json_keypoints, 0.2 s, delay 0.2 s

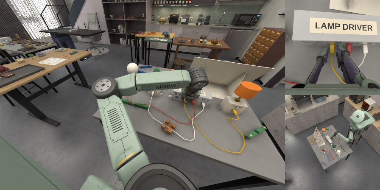R 730 -40 58, 45 -4 -89, 7 -99 9, 24. Base. Camera 232 34 483, 67 31 -67, 41 -91 0
{"arm": {"points": [676.1, -34.9, 165.3, 728.6, -18.2, 56.4, 731.8, -62.4, 60.3]}, "base": [0.0, 0.0, 0.000]}

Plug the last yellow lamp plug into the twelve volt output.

{"arm": {"points": [651.7, -35.5, 193.2, 703.5, -13.0, 83.8, 707.6, -68.0, 88.4]}}
